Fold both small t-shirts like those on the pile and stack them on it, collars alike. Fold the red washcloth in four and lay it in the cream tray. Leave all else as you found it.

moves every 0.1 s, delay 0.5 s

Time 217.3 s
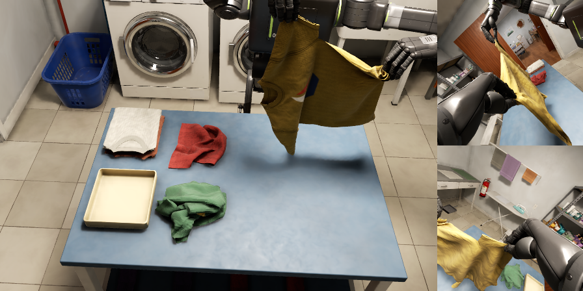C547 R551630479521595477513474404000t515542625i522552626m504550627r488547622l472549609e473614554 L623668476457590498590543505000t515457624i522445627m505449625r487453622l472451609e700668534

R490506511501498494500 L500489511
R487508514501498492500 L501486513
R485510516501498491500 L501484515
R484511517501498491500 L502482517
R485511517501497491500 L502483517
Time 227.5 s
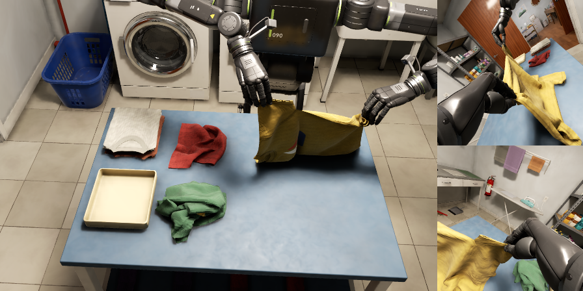C547 R540688464533592477514471405000t515542625i522552626m504550627r488547622l472549609e455643541 L621712474462592490588540525000t515457624i522445627m505449625r487453622l472451609e704676545

R504513487497503501500 L504519479e492504482
R505513486498503502500 L504519480499500500500e491505481
R505513486498503502500 L503519480e491510483
R505513486498503502500 L504519479499500501500e490515483
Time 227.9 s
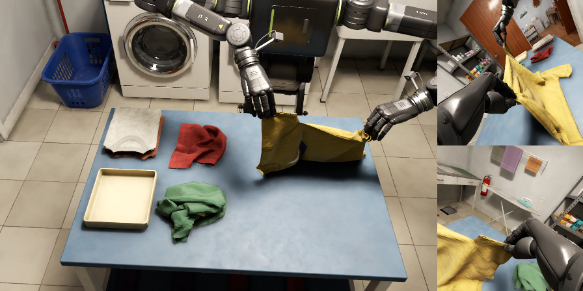C547 R544694457529591472511467406000t515542625i522552626m504550627r488547622l472549609e459646534 L624721465460591489587542525000t515457624i522445627m505449625r487453622l472451609e702677539

R504514487497503502500 L503520480e489518483
R504514486497503502500 L502520480e489517485
R504514486 L501520480500500501500e487520484
R504514485498502501500 L501519480e486520485
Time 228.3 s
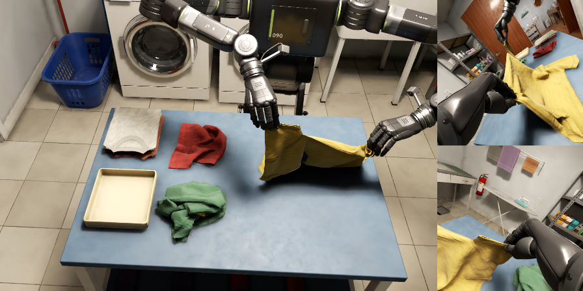C547 R546700451526591468508465407000t515542625i522552626m504550627r488547622l472549609e464649528 L625729456459590488587543525000t515457624i522445627m505449625r487453622l472451609e699679533

R504514485498503502500 L502520480e485521485
R504514485498503502500 L502519480499499501500e484521485
R504514485498503502500 L501520480e482522485
R504514484498503502500 L501520480499500501500e479522484
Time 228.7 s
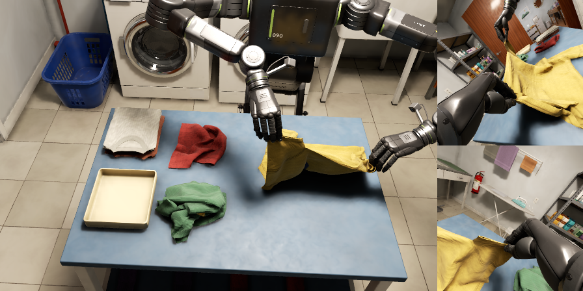C547 R547705445523591464506462408000t515542625i522552626m504550627r488547622l472549609e468653523 L626737449458590488587544524000t515457624i522445627m505449625r487453622l472451609e694686526

R504515484497503502500 L500520480e477522483
R503514486 L500518483e478521485
R502511489498502501500 L500514486e480518488
R501506492 L500511490499499500500
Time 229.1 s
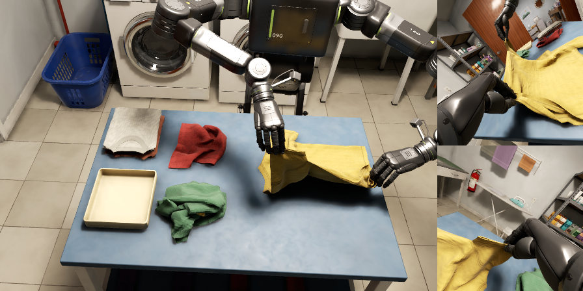C547 R549711439519590462504461408000t515542625i522552626m504550627r488547622l472549609e473657518 L627745441456589488586546524000t515457624i522445627m505449625r487453622l472451609e688695520

R501505495499501501500 L499507493
R500502497 L499503497
L499500499500500500500
hold
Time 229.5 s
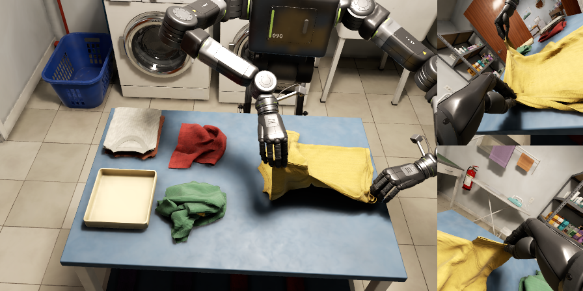C547 R551717432516590459501458409000t515542625i522552626m504550627r488547622l472549609e478661514 L628753432455589488585546524000t515457624i522445627m505449625r487453622l472451609e680703515

hold
hold
hold
hold
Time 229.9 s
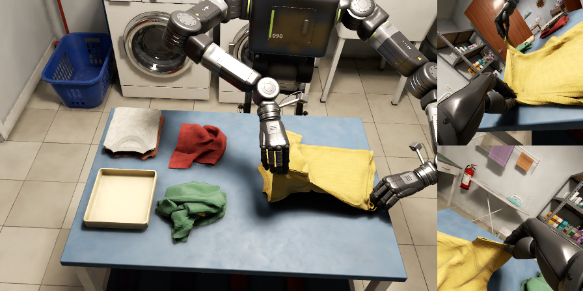C547 R552719430514590458501458409000t515542625i522552626m504550627r488547622l472549609e480663513 L627756430455588487585547524000t515457624i522445627m505449625r487453622l472451609e677705513

R499498502
hold
hold
R499498501
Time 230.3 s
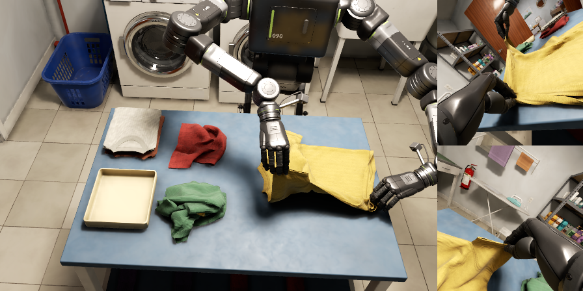C547 R552719430514590458501457410000t515542625i522552626m504550627r488547622l472549609e480663513 L627756430455588487585547524000t515457624i522445627m505449625r487453622l472451609e677705513

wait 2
R499500499
R498503497499501500500 Le497505500
R498506494498501500500
R498508492496501501500
R497511488495502501500
R497513486495502501500e509515494
R496514486495503501500e510515494 L498498501
R496514486495503501500e511515494 L498498500
